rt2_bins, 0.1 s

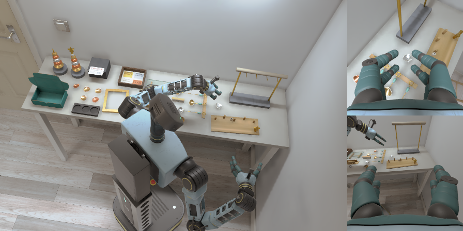R 332 -333 272, 76 56 -34, 59 -81 0, 112, tips 19 -66 131, 19 66 131, -19 66 131, -19 -66 131. L 597 108 167, 65 -18 -74, -27 -96 0, 26, tips 19 21 131, 19 -21 131, -19 -21 131, -19 21 131. Base. Camera -371 -489 1608, 39 37 -85, 75 -65 6

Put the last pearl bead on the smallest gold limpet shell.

0 128 128 128 128 128 128 0 128 128 128 128 128 128 128 128 128 128 128 128 128 128 128 128 128 128 196 128 128 128 128 128 128 128 128 128 128 128 128 130 124 124
